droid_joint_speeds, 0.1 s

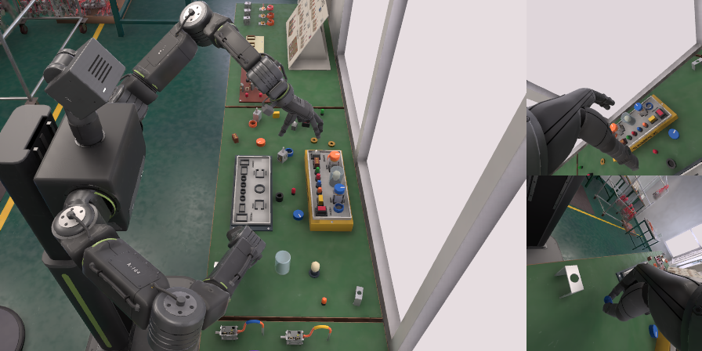R joints 97 46 -119 117 116 -37 -70, 395 -76 44, 17 9 -98, -45 90 0, 2, tips 13 28 105, 13 48 105, 5 37 55, -9 35 48, -18 35 44. L joints 130 38 -114 103 87 -68 65, 553 134 295, 0 0 -100, -100 0 0, 81, tips 13 11 103, 20 -89 104, 5 -90 105, -8 -34 55, -18 -32 51. Torso joints 722. Base. Camera 455 -754 1090, 0 68 -74, 100 1 1

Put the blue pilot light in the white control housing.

[-0.01, -0.17, -0.03, -0.29, 0.38, -0.08, 1.02, 1.00, 0.000, 0.000, 0.000, 0.000, 0.000, 0.000, 0.000, 0.000, 0.000, 0.002, 0.007, -0.009, 0.000, 0.000, 0.000, 0.00, 0.00, 0.00, 0.00, 0.00, 0.00, 0.00, 0.00, 0.000, 0.000, 0.000, 0.000, 0.000, 0.000, 0.000, 0.000, 0.000, 0.000, 0.000, 0.000, 0.000, 0.000, 0.000, 0.000, 0.000, 0.000, 0.00]
